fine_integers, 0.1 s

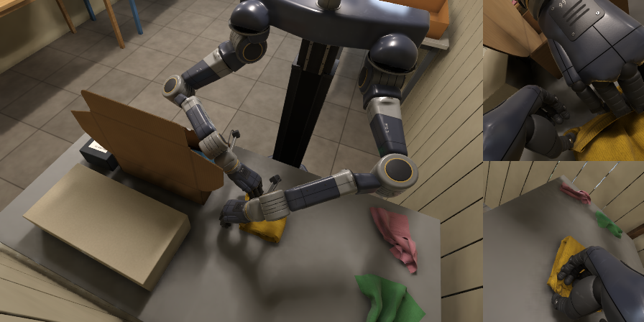R 394 -55 818, 0 5 -100, 0 100 5, 22, tips 15 28 124, 21 66 125, 4 65 125, -12 66 121, -28 68 109. L 510 -48 817, 0 5 -100, 0 100 5, 22, tips 15 -28 124, 21 -66 125, 4 -65 125, -12 -66 122, -28 -68 109. Base. Camera 848 81 1642, -55 -21 -81, -40 92 4
39358,-5499,81810,33,31359,757,2228,1499,2825,12414,2087,6569,12514,431,6539,12499,-1240,6589,12130,-2750,6805,10943,50972,-4792,81722,2,31399,816,2228,1531,-2815,12432,2099,-6559,12529,417,-6526,12537,-1241,-6571,12160,-2753,-6776,10946,0,0,0

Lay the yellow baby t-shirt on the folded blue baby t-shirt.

39353,-6343,81758,39,31369,147,2219,1490,2758,12394,2079,6585,12488,415,6540,12490,-1238,6596,12127,-2742,6814,10945,50878,-5564,81705,-3,31415,188,2210,1502,-2777,12419,2106,-6561,12510,420,-6563,12533,-1265,-6570,12140,-2741,-6773,10947,-1,3,0
